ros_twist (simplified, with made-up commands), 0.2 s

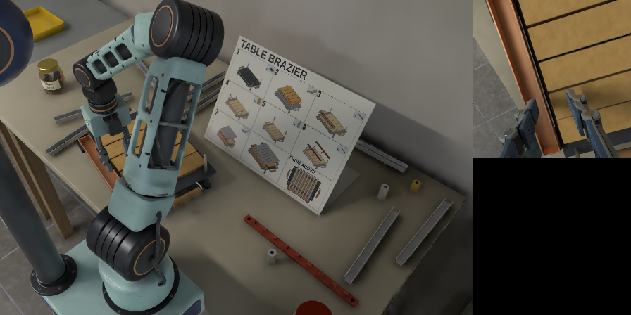R 216 339 116, 0 0 -100, 98 -21 0, 45. Base. Camera -160 -428 963, 51 47 -72, 68 -73 1

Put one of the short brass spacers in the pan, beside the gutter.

twist: {linear: {x: 0.116, y: -0.199, z: -0.003}, angular: {x: 0.02, y: -0.07, z: -0.36}}
gripper: {position: 0.045}
cmd_vel: {linear: {x: 0.000, y: 0.000}, angular: {z: 0.00}}
